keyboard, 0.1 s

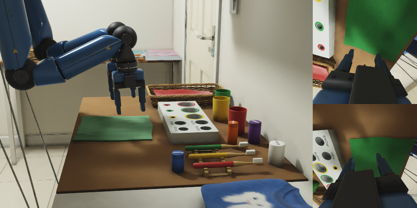R -81 354 1198, 7 100 -2, -97 6 -22, 66. L -121 354 1373, 6 100 -2, -97 6 -23, 65. Base. Camera 447, 0 27 96, 100 0 0

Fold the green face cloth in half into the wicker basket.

R> a13 f9 s3 e2 j1 L> a5 f9 s1 e2 j1
